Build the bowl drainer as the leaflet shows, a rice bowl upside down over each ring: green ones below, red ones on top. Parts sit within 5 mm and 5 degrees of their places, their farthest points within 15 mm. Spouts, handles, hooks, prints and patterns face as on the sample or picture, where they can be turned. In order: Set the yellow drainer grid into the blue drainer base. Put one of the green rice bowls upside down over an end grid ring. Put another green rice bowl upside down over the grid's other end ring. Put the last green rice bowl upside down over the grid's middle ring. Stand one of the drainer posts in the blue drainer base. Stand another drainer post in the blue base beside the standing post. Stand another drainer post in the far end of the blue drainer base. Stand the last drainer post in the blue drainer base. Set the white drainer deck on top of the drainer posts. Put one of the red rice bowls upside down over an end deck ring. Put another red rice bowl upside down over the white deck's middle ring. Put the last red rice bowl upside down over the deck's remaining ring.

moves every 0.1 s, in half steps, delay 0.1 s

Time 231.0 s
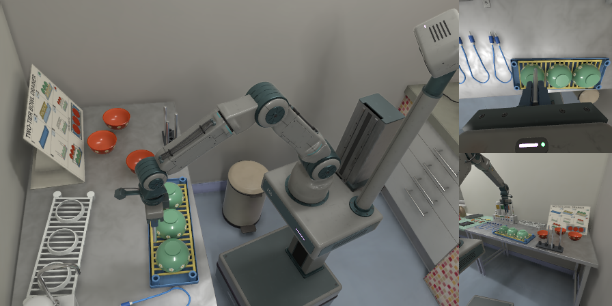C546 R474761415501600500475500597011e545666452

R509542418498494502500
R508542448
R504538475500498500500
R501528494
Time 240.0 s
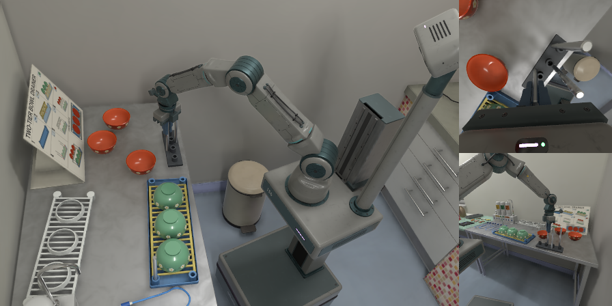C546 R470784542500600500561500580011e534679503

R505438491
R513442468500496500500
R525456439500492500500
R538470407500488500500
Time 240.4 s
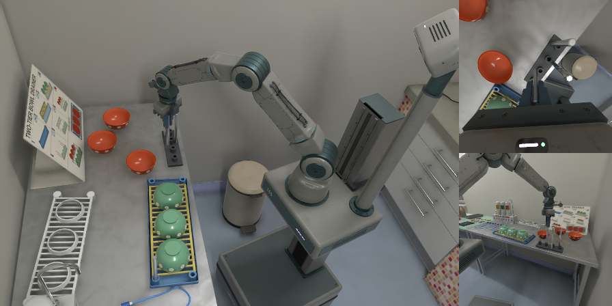C546 R472772539500600500560500580011e539672500

R545478388500484498500
R547482379500484498500
R545486377500484500500
R543490378500484500500
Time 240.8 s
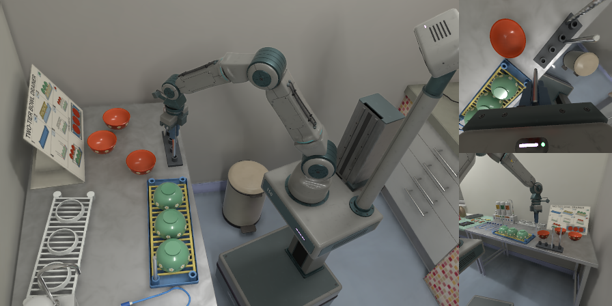C546 R481766516500600500551500586011e549660488

R541492376500482498500
R539496374498482498500e539474463
R537500375498484500500e535480466
R537502375500482500500e529484463
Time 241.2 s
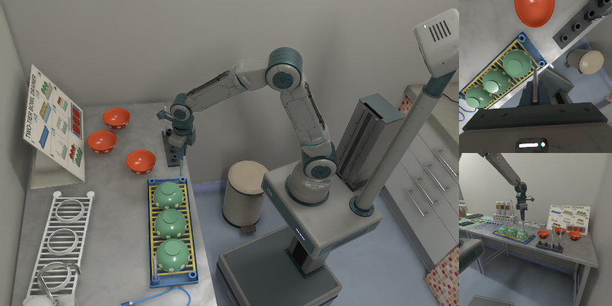C546 R489765489500600500539500592011e558653478

R534504373500482500500
R530506374500482500500
R528506374498482500500
R526504370498484498500
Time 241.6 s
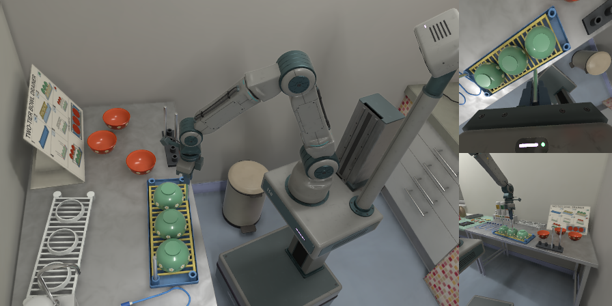C546 R496766466500600501529500596011e564650469

R524504371500484498500
R522504371500484500500
R518502372500484500500
R516498370498484500500
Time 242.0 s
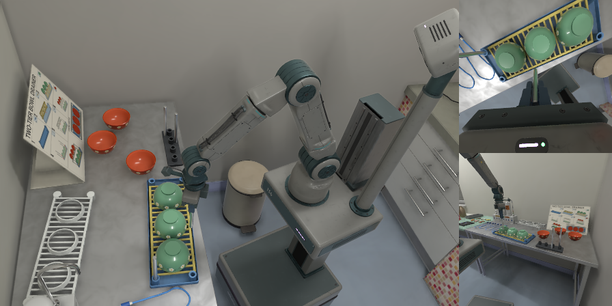C546 R502767434500600501515499599011e564651460

R512500373498486500500
R509506391500488500500
R506514414500490500500
R504524447498494500500
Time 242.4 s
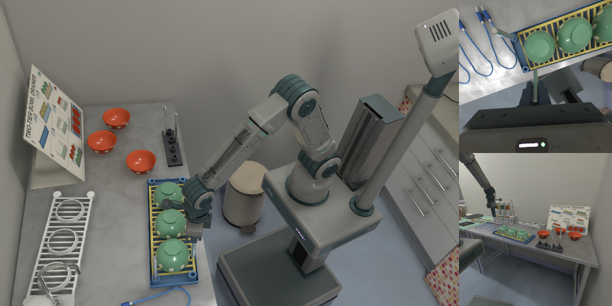C546 R505767408500600501504499600011e561656449

R502530475
R501526494
R500518500
hold
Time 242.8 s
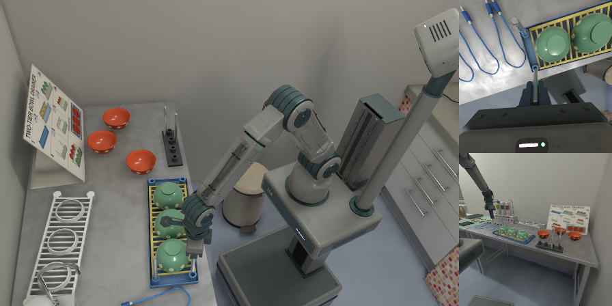C546 R506773400500600500502500600011e558659444

hold
hold
R500500500
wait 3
R502510500
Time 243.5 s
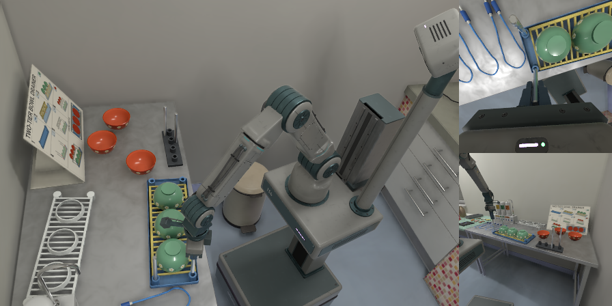C546 R506774400500600500502500600011e558659444

R504522497
R502528498
R500526500
R500524500500498500500
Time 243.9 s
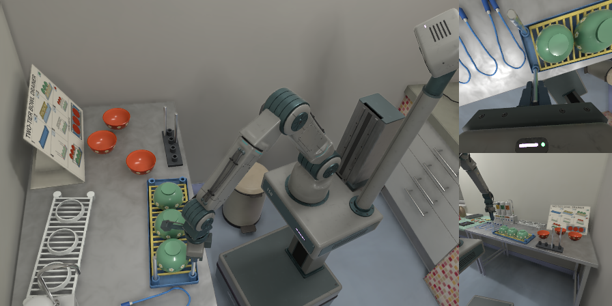C546 R506777400500600500502500600011e556661442

R500524500
R500530500
R500536500
R500536500
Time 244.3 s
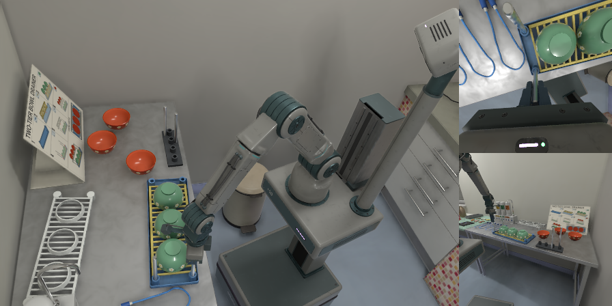C546 R506782400500600500501500600011e554663441

R500536500
R500534500
R500532500
hold
